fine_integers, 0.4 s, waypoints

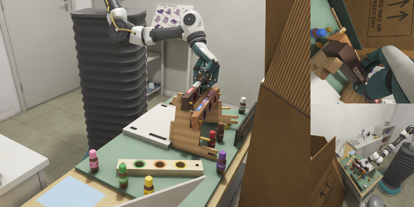R 500 -516 176, -25 -50 -83, 96 -23 -16, 17, tips 15 30 125, 25 64 126, 6 62 125, -9 40 59, -21 39 53. Base. Camera 547 -1373 513, -21 88 -43, 97 23 0
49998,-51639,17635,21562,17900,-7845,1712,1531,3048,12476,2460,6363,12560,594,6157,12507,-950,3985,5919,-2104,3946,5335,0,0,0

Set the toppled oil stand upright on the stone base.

47724,-52998,18132,22107,17149,-7595,261,1866,6059,11204,2180,4735,11966,533,4830,11873,-953,4042,5752,-2107,4054,5205,-3,11,-1
